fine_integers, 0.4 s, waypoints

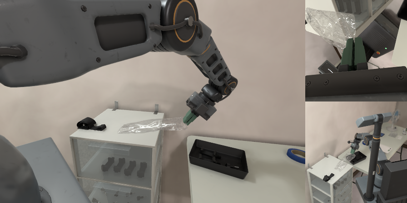R 606 88 194, -35 46 -82, 49 -66 -58, 2. Camera 124 -217 429, 67 69 -28, 72 -69 2
60646,8755,19384,-24175,-7997,2609,163

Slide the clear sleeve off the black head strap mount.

61228,7972,14567,-24089,-7980,2609,286
